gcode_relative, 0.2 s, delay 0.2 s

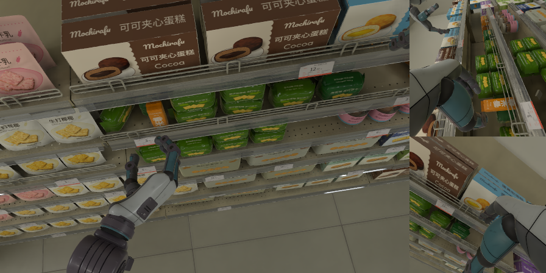R 596 -74 1474, 0 0 -100, 100 0 0, 119, tips 21 -14 152, 30 130 154, 6 130 155. L 606 423 1285, 93 9 -37, -19 95 -24, 48, tips 22 -24 153, 30 -92 155, 6 -93 154. Camera 310 300 2040, 39 0 -92, -15 -99 -6

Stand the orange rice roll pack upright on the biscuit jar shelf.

T2 G91 G1 X9.0 Y-5.2 Z-9.5 A4.1 B-4.3 C-5.1 S48.1
